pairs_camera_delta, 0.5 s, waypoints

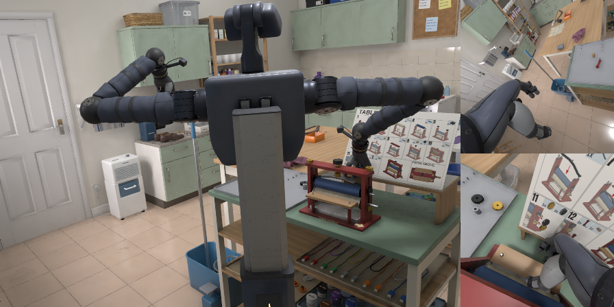R 503 101 1579, -39 90 18, 70 16 70, 37, tips 15 11 125, 15 82 125, 6 43 74, -10 40 66, -21 39 60. L -250 -206 1564, 8 96 26, -4 26 -96, 75, tips 15 -2 125, 24 -92 125, 6 -92 126, -10 -40 66, -21 -40 59. Base. Camera 701, -8 -96 -26

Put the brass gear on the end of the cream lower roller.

R: position x=-5 y=-188 z=+7 rotation rx=-0.1 ry=+0.0 rz=+0.0 thumb thumb_x=+0 thumb_y=+0 thumb_z=+0 index index_x=+0 index_y=+0 index_z=+0 middle middle_x=+0 middle_y=+0 middle_z=+0 little little_x=-1 little_y=+0 little_z=+0 | L: position x=+0 y=+0 z=+0 grip=+1 thumb thumb_x=+0 thumb_y=+0 thumb_z=+0 index index_x=+0 index_y=+0 index_z=+0 middle middle_x=+0 middle_y=+0 middle_z=+0 ring ring_x=+0 ring_y=+0 ring_z=+0 little little_x=+0 little_y=+0 little_z=-1 | base forward=+0 left=+0 turn_left=+0.0
